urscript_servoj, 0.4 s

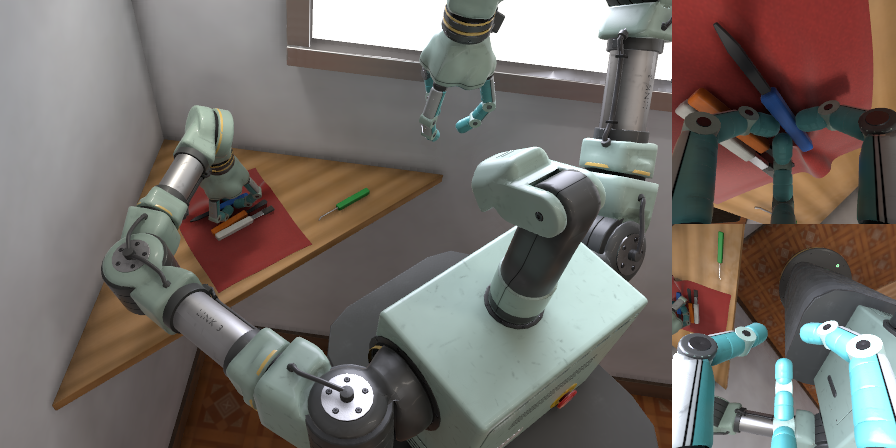R joints 146 32 -92 110 -78 122 53, 284 -120 1243, 0 0 -100, -97 23 0, 35, tips 0 -26 146, 22 13 147, -22 13 147. L joints 80 19 -80 75 -132 102 22, 598 69 867, 7 -13 -99, 100 0 8, 14, tips 0 20 133, 10 -8 132, -10 -7 131. Torso joints 321. Base. Camera -146 413 1858, 47 -39 -79, -59 -81 4
servoj([2.5508, 0.5612, -1.6041, 1.9283, -1.3570, 2.1336, 0.9217]) # right
rq_move(192) # right
set_thumb([0.000, -0.026, 0.146]) # right
set_index([0.022, 0.013, 0.147]) # right
set_middle([-0.022, 0.013, 0.147]) # right
servoj([1.4022, 0.3383, -1.4026, 1.3092, -2.2962, 1.7863, 0.3893]) # left
rq_move(230) # left
set_thumb([0.000, 0.020, 0.133]) # left
set_index([0.010, -0.008, 0.132]) # left
set_middle([-0.010, -0.007, 0.131]) # left
set_torso([0.321])
set_base([0.000, 0.000, 0.0000])

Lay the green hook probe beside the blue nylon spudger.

rq_move(191) # right
set_thumb([0.000, -0.027, 0.147]) # right
servoj([1.4454, 0.3082, -1.4049, 1.2595, -2.2764, 1.8120, 0.3612]) # left
rq_move(191) # left
set_thumb([0.000, 0.027, 0.132]) # left
set_index([0.022, -0.013, 0.132]) # left
set_middle([-0.021, -0.013, 0.132]) # left
